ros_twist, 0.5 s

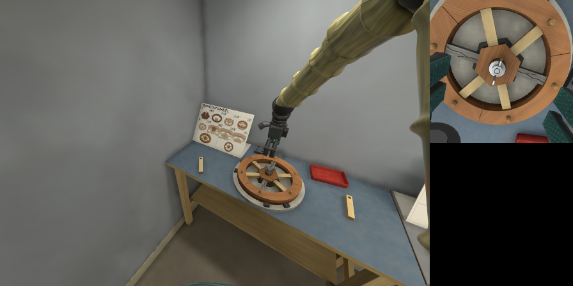R 773 -185 196, 0 0 -100, 93 -38 0, 112. Base. Head 8 35. Camera 137 12 658, 81 11 -57, 14 -99 0

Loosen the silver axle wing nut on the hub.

twist: {linear: {x: -0.080, y: -0.118, z: 0.000}, angular: {x: 0.00, y: -0.01, z: -0.16}}
gripper: {position: 0.112}
cmd_vel: {linear: {x: 0.050, y: 0.002}, angular: {z: 0.140}}
head: {pan: 0.00, tilt: 0.00}
